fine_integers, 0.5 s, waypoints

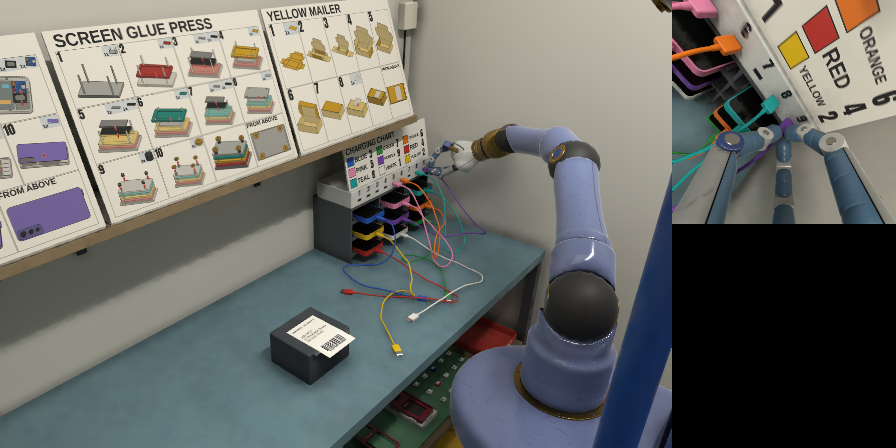R 643 -497 188, 85 3 -53, 27 -89 38, 6, tips 0 -12 146, 8 5 146, -10 6 146. Base. Camera -130 816 759, 59 -67 -45, -75 -66 0
64263,-49698,18767,24969,6382,14046,618,0,-1185,14559,847,473,14579,-1026,569,14572,0,0,0

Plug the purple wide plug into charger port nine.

64545,-49718,18767,24962,6374,14009,176,0,-1167,14680,964,549,14637,-954,600,14623,15,7,5
